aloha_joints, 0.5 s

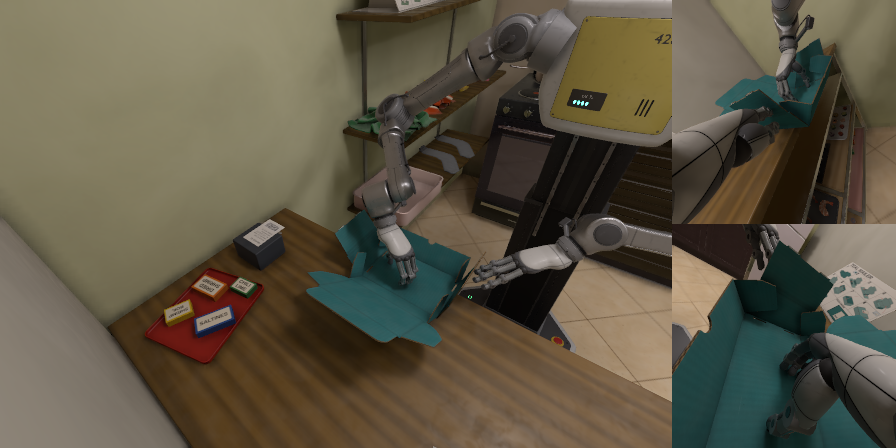R joints 10 55 -39 108 70 -46 -38, 474 -295 878, 1 0 -100, 39 92 1, 68, tips 11 7 134, 25 92 135, 6 91 135, -11 93 131. L joints 6 29 -71 118 -14 -51 39, 364 -22 909, 15 -15 -98, -68 70 -21, 39, tips 30 -104 101, 28 -154 106, 5 -165 110, -19 -154 109. Torso joints 931. Base. Camera 1059 24 1599, -56 -54 -63, -65 75 -7
[0.112, 0.505, -1.240, 2.058, -0.244, -0.884, 0.686, 0.38, 0.030, -0.104, 0.101, 0.028, -0.154, 0.106, 0.005, -0.165, 0.110, -0.019, -0.154, 0.109, 0.166, 0.964, -0.685, 1.879, 1.225, -0.801, -0.659, 0.66, 0.011, 0.007, 0.134, 0.025, 0.092, 0.135, 0.006, 0.091, 0.135, -0.011, 0.093, 0.131, 0.931, 0.000, 0.000, 0.000]

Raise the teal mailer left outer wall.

[0.236, 0.371, -1.285, 2.038, -0.144, -1.039, 0.660, 0.38, 0.030, -0.104, 0.101, 0.029, -0.156, 0.103, 0.005, -0.165, 0.110, -0.019, -0.157, 0.105, 0.166, 0.955, -0.690, 1.848, 1.259, -0.786, -0.705, 0.64, 0.012, 0.010, 0.134, 0.025, 0.091, 0.135, 0.006, 0.092, 0.135, -0.011, 0.093, 0.131, 0.930, 0.000, 0.000, 0.000]
